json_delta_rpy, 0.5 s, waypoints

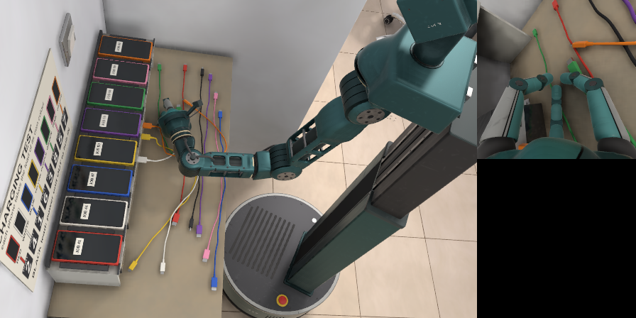R 563 8 22, 54 -62 -58, -50 31 -81, 14, tips 0 -16 153, 14 8 152, -13 7 152. Base. Camera 205 733 1228, 7 -49 -87, -89 -41 17

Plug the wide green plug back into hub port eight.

{"arm": {"position": {"x": -5.5, "y": -4.4, "z": 2.0}, "rotation": {"roll": -0.3, "pitch": 0.4, "yaw": 0.0}, "grip": 0.11, "thumb": {"thumb_x": 0.0, "thumb_y": -0.5, "thumb_z": 0.1}, "index": {"index_x": 0.3, "index_y": 0.2, "index_z": 0.1}, "middle": {"middle_x": -1.1, "middle_y": 0.1, "middle_z": 0.1}}, "base": {"forward": 0.6, "left": 0.0, "turn_left": 0.0}}
